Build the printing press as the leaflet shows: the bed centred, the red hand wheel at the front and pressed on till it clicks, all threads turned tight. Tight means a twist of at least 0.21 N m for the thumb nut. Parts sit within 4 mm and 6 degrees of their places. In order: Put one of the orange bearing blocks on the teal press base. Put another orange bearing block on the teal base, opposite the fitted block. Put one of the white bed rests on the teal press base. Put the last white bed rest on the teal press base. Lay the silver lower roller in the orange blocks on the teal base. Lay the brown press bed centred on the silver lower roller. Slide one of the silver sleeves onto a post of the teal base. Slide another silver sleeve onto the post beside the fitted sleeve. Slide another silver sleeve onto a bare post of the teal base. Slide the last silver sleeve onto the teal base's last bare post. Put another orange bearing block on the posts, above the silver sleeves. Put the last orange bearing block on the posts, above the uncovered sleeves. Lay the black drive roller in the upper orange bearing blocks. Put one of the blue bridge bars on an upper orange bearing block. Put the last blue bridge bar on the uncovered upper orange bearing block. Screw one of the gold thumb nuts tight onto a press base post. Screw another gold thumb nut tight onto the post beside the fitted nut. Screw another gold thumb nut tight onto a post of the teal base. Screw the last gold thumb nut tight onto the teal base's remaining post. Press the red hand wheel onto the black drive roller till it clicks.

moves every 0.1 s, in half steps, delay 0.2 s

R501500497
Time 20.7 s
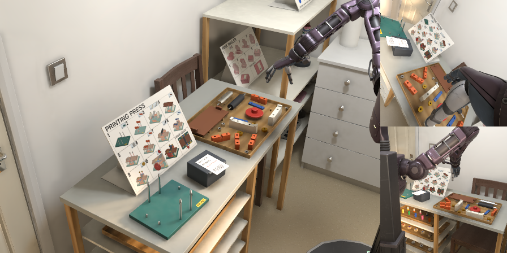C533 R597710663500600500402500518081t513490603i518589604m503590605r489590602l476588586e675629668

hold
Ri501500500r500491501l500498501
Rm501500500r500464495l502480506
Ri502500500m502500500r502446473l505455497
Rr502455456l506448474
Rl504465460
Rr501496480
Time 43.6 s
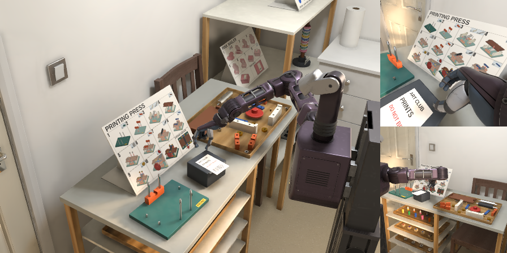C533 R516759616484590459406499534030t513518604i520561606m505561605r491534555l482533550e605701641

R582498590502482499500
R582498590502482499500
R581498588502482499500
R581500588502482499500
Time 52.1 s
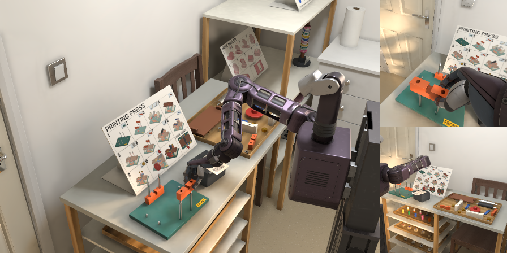C533 R503750543471588462420500560015t513525604i520552606m505552605r492536547l482535543e549691608

R500502500503502501500t502514496m500494498
R498504501t502513496i499492497m500495498e496492490
R498506501504502502500e495488489
R497506499502502503500t502512497i499493498e495486489
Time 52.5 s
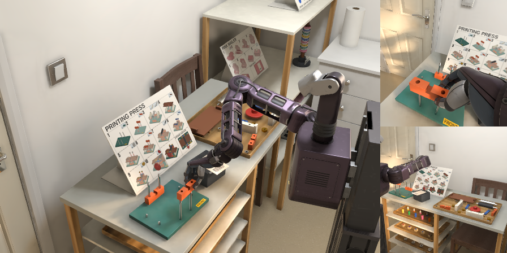C533 R503750544471588462420499560015t513524605i520552606m505553605r492536547l482535543e549691608

R499506498e495492489
R501508497t502514496m499495498
R502510499
R502514499
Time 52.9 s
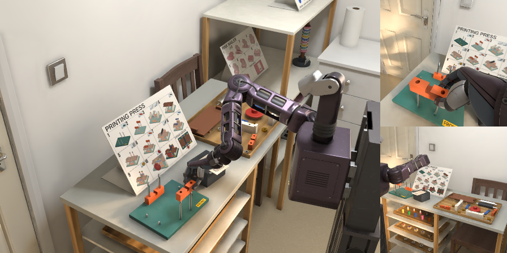C533 R502752544469588464421497561016t513524605i521552606m506552605r492536547l482535543e548689606

R502516499t502512496
R501514497
R501512497
R501510497t501514496i498491497
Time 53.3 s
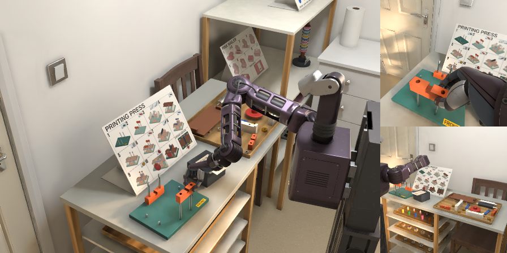C533 R503754544469588464421497561015t513524605i521552606m505552605r492536547l482535543e547691606

Rt502517494i498490496m500494497
R501502497500498500500t502518494m500493497
R502502499500500500500
R502502499500504500500
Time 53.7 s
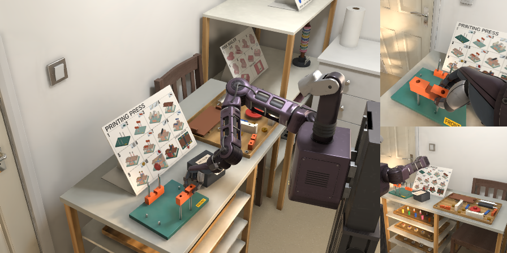C533 R502756544469588464421497561015t513524604i520552606m505552605r492536547l482535543e547692606

R500502500500506500500
hold
R499500498500498500500
R500500496500494500500
